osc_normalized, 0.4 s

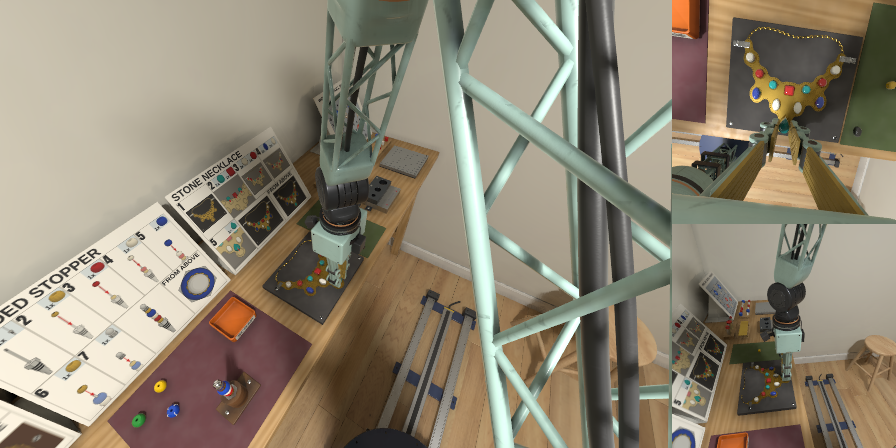R 378 447 62, -1 1 -100, 100 1 -1, 20. Camera 46 251 730, 56 34 -75, 52 -85 0

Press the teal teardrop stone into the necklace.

[0.002, 0.001, -0.088, 0.000, 0.000, 0.000, 1.00]
